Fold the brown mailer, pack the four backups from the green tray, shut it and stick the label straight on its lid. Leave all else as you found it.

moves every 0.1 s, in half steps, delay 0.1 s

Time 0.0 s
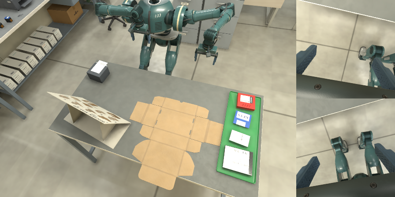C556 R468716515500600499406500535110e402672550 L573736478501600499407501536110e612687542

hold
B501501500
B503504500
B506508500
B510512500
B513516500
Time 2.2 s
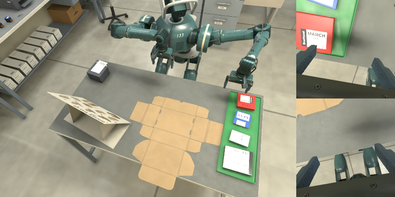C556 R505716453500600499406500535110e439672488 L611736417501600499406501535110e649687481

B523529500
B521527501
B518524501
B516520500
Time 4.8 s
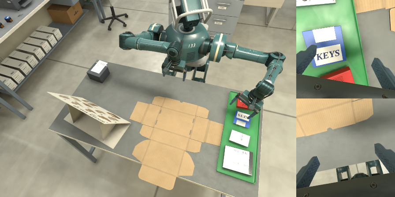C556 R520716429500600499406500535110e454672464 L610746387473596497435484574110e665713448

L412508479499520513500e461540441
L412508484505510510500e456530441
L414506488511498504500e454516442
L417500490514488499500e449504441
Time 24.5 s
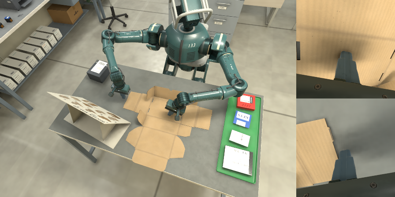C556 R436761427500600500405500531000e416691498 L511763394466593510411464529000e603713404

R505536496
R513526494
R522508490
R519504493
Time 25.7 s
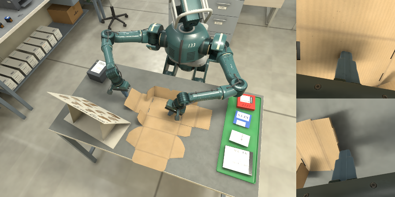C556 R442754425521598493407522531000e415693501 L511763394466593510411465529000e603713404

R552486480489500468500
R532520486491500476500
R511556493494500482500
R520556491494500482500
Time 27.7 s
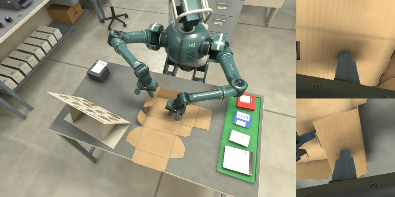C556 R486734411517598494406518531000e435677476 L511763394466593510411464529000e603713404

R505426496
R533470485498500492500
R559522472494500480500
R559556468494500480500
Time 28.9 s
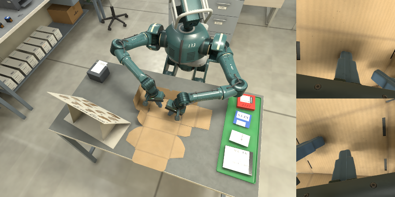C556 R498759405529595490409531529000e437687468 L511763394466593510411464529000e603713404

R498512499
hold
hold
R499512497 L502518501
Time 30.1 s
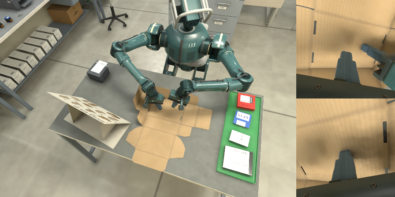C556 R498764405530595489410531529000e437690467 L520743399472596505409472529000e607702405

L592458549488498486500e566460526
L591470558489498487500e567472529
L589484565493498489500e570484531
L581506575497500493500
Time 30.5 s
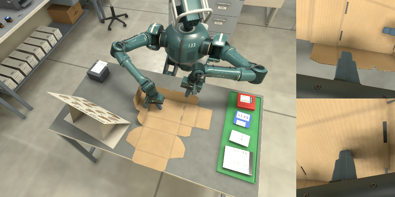C556 R498764405530595489410531529000e437690467 L541735412481598495406483530000e622695411

L568528576
L547554557501500498500
L525572532
L511570513
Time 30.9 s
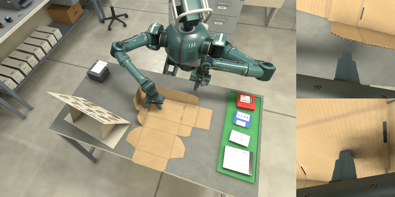C556 R498764405529595489410531529000e437690467 L554743426483598493406486530000e635697417

L502556504
L498532499
hold
hold
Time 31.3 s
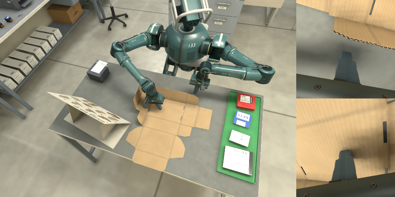C556 R498764405529595489410531529000e437690467 L554753428483598494406486530000e636702416

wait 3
L499502495
hold
hold
L499502497
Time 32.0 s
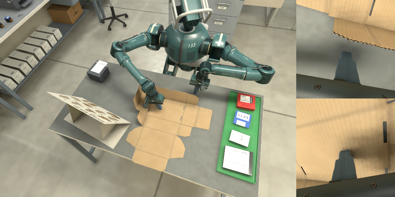C556 R498764405529595489410531529000e437690467 L554753427483598494406486530000e636702416

hold
R500528500 L497504493
R500530500 L489512475
L480516455e485504491
R500532500 L481506442502500501500e494502494
L488492434501500505500e505498503
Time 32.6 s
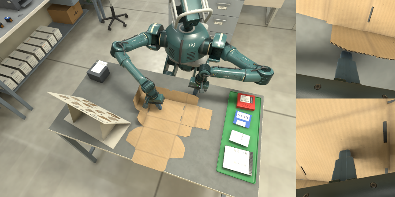C556 R498764405530595489410531529000e436690467 L552755422483598494406486530000e635703415

L480484436504500512500
L465482442506500518500
L449486453505500519500
L436490466505500519500
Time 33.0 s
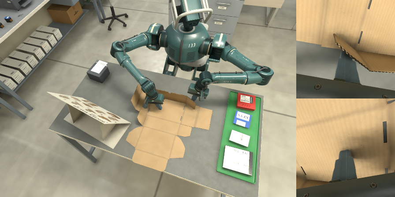C556 R498764405530595489410531529000e436690467 L547752410475597498407477530000e635704415

L430500488506500518500
L429506509504498516500
L440510527503498514500
L454512538503500511500
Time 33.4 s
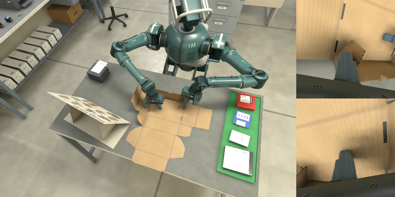C556 R498764405530595489410531529000e436690467 L533751407463593501411464528000e627706411

L469514535e479502492
L481514528e483496494
L489510514502500501500
L496502502
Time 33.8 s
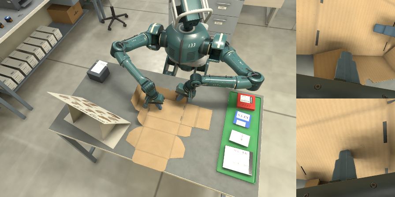C556 R498764405530595489410532529000e436690467 L525753415458591502413460528000e622706409

L505488491
L512472484499500497500
L522452476
L528436465500500496500
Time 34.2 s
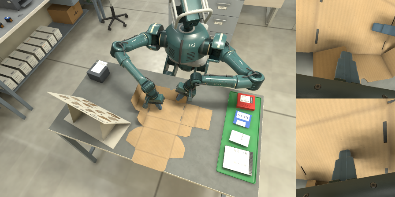C556 R498764405530595489410531529000e436690467 L526750414459591502413460528000e623705409

L533440450499500490500
L534458432499502486500
L532496412500502481500
L529532398499500474500e470494489
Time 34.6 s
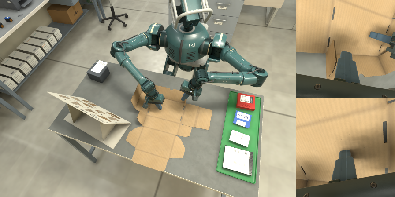C556 R498764405530595489410532529000e436690467 L533737404465594501410466529000e625700411

L528550391499500471500
L527550390498502473500
L527550393498502473500
L526548399498500473500
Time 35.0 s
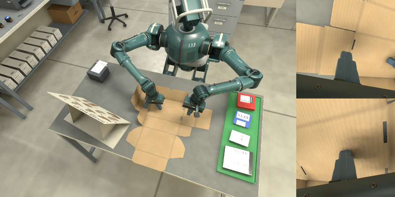C556 R498764405530595489410531529000e436690467 L540745381483599501406484530000e617701408

L521538419499500478500
L515528444499502486500
L507516469
hold
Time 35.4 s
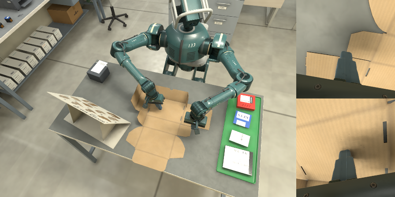C556 R498764405530595489410532529000e436690467 L545752363499600501405498531000e606703405

L500504496498498499500
hold
hold
hold
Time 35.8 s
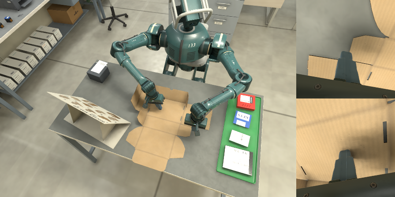C556 R498764405530595489410532529000e436690467 L545753362500600500405500530000e605703405

hold
L498506496
hold
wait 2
L504528498
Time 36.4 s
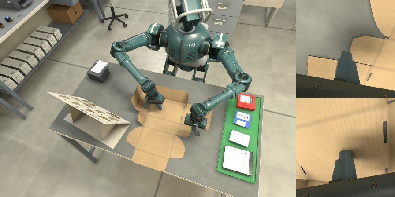C556 R498764405530595489410532529000e436690467 L545753362500600500405500530000e605703405

L507554497500498500500e510518499
L505560496e505518499
L498550499
L486532503
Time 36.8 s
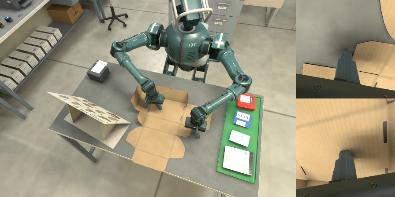C556 R498764405530595489410532529000e436690467 L546763362500600500404500529000e607706405

L476512504
L474510505502500501500
R500532500 L482504503
L485490502503500507500
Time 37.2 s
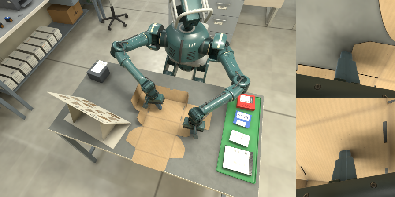C556 R498764405529595489410531529000e437690467 L544764363501600499404501528000e605707404

L482476503505500515500
L476464504508502526500
L473460507512502535500
L462462509512500538500
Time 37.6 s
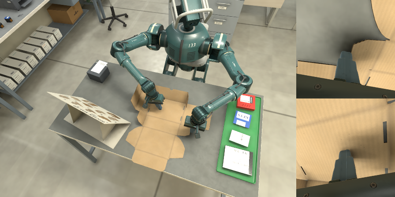C556 R498764405529595489410531529000e436690467 L543759363492600502404492528000e607707405

L452470513512500538500
L447480515512502538500e512510503
L441494516510502530500
L434508516
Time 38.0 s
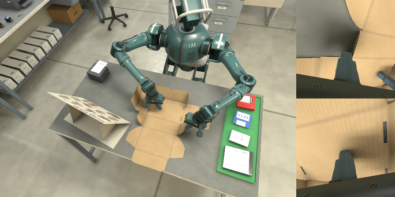C556 R498764405530595489410531529000e436690467 L534751366463592511412462526000e612708406

L430516519498500499500
L436534517499500495500
L445546514
L463544508
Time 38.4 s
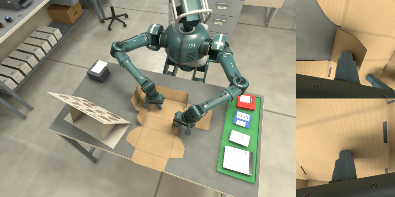C556 R498764405530595489410532529000e436691467 L520755370462592511412461526000e604710404

L477534503
L488520500
L497508498
L507494497
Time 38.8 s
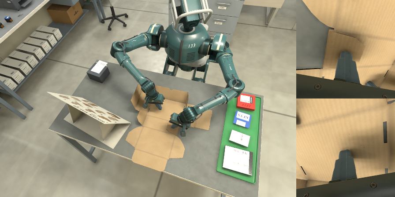C556 R498764405530595489410531529000e436691467 L516761371462592511412461526000e599713404

L517478491
L532458486
L547442484e535470505
L558440486499500497500e536462506
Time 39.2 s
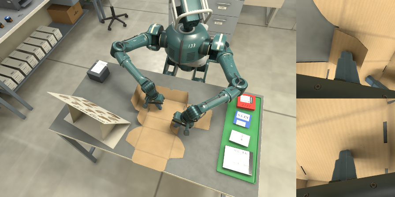C556 R498764405530595489410532529000e436691467 L521753370462592511412461526000e602711404

L567450489499500495500
L586476505497500486500
L602498520495500478500
L611514530495500474500
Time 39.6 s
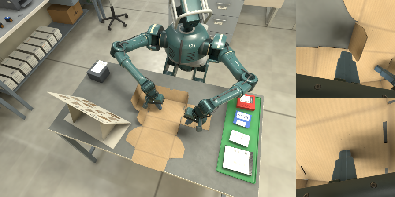C556 R498764405530595489410532529000e436691467 L538745370469595508409468527000e613705406

L612520531495500474500
L614522532493500473500e575494534
L611524532493500473500e571492538
L598536527494500475500
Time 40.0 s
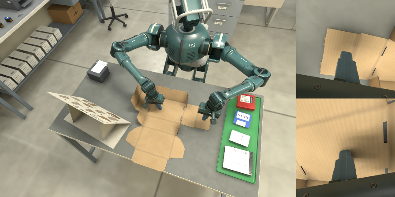C556 R498764405530595489410531529000e436690467 L563748378488599502405488528000e631704413

L579550520495500481500
L546554509500500488500
L518550501
L504532498
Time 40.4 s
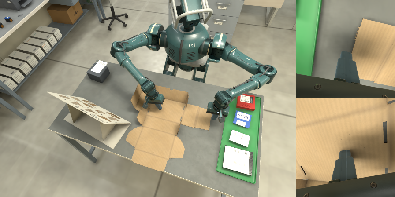C556 R498764405530595489410531529000e436690467 L578758382500600500404500528000e641706419

hold
hold
hold
L497522498
L494536499
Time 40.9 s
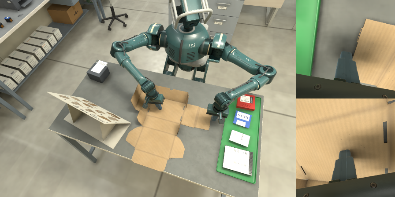C556 R498764405530595489410532529000e436690467 L578760382500600500404500528000e642707420

L483528501
L475512503
L476508504
L485502502
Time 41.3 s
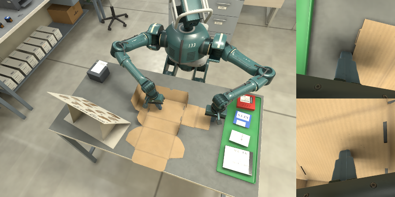C556 R498764405529595489410531529000e436690467 L577764382500600500404500528000e640708418

L484486504502502508500
L482468503504502516500
L474456505510502527500
L468454506512502535500
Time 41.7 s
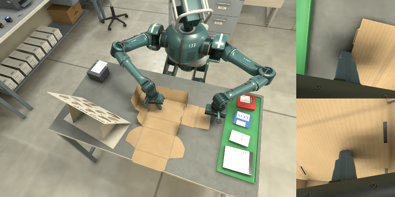C556 R498764405529595489410531529000e436690467 L575761383497600500404497528000e641708419

L459458510511500539500e517494515
L451464512512500538500
L440474515512500535500
L443488513508500533500
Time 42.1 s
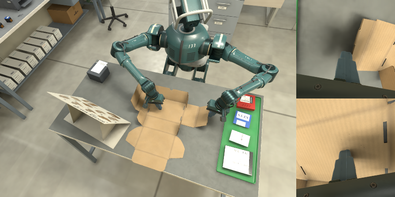C556 R498764405529595489410531529000e436691467 L569750385472596509408471527000e644707422

L465522507506500525500
L485556502506500518500
L479558504506500518500
L464546509507500516500
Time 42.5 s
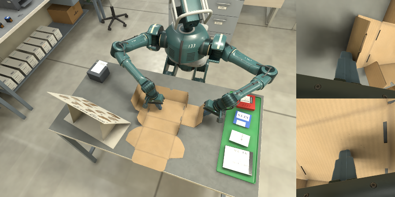C556 R498764405529595489410531529000e436691467 L561753387454588513416453525000e646711423

L463498508501500505500
L463456508497500493500
L457442509495500485500
L452448510496500484500
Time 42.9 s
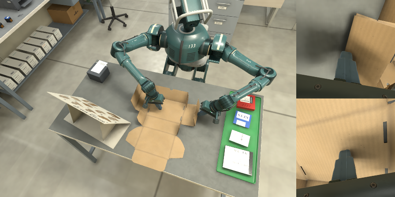C556 R498764405529595489410531529000e436691467 L555754389451586514418449525000e643712421

L443458513496500484500e448464466
L438468514494500482500e441462467
L433480514494500482500e427466465
L433492514494500482500e421470469
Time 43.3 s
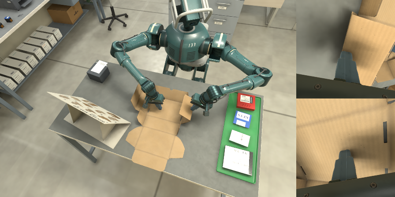C556 R498764405529595489410531529000e436690467 L543744393463592511412461527000e632704413

L433504514494500482500
L440508510494498482500
L464476502494498482500
L486432496495500485500
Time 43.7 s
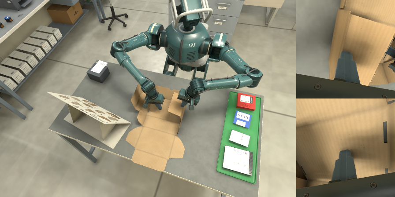C556 R498764405530595489410532529000e436690467 L530741397475596508408474528000e615698408

L495400497496500488500
L497402501496500488500
L497448517498500492500e482462510
L500498528
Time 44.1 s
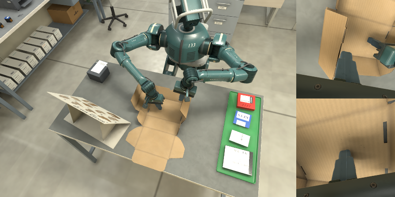C556 R498764405530595489410532529000e436690467 L528725397484599505406483528000e606688408

L500514519
hold
hold
hold
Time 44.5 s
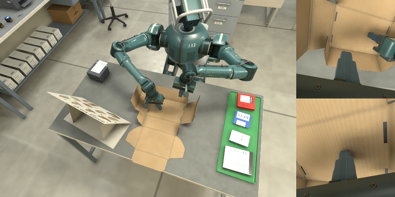C556 R498764405530595489410532529000e436690467 L528722402486599504405486528000e607686409

L496510465500500496540
L492516432498502492540
L488520408497502489540
L487522394497502489540
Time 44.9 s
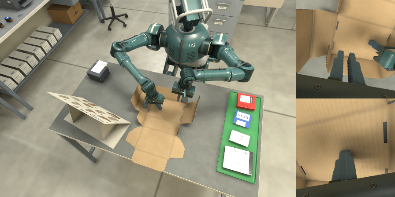C556 R498764405530595489410531529000e436690467 L527724392490599503405490529015e603687408

L487526390496502488500e432506496
L490532396496502488500e432508501
L498546422495502492500e457520497
L508562451e489530491
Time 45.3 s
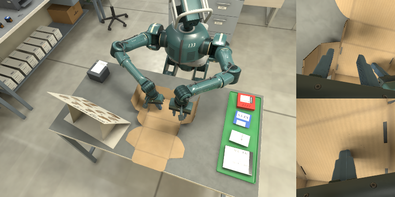C556 R498764405530595489410532529000e436690467 L525730370499600501405498531050e588689407

L511566474498500499500e510528492
L510564487
L506562494
L502556497
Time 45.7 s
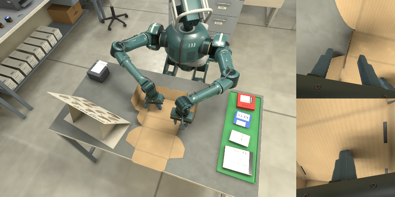C556 R498764405530595489410532529000e436690467 L527743365500600500405500531050e588695406

L499552497
L499546497
L499528497
hold
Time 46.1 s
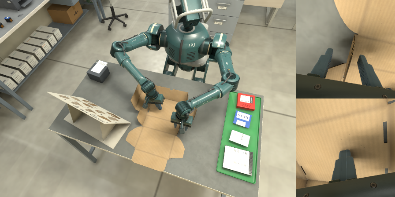C556 R498764405530595489410532529000e436690467 L527753365500600500405500531050e590701405

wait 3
L494502499500500500460
L490502501500500500460
L487504502500500500460
L488504500501500498460
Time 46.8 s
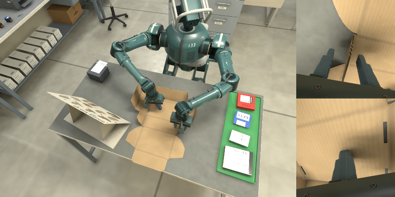C556 R498764405530595489410532529000e436690467 L526753366499600500405500531040e589701405

L488504500
L490504501
hold
hold
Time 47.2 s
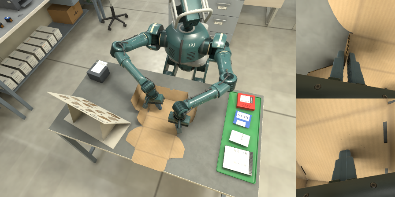C556 R498764405530595489410532529000e436690467 L524754366500600500405500531005e587701405

hold
L500494512494498499500
L503488525489496496500e524474503
L506484541488494493504
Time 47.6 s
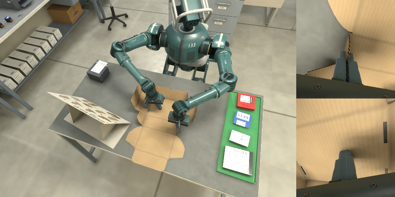C556 R498764405530595489410531529000e436690467 L524753367501600497405502530002e588701405

L505484550491492495500
L503490558495488497500
L505498561496486500500
L504508559497486505500
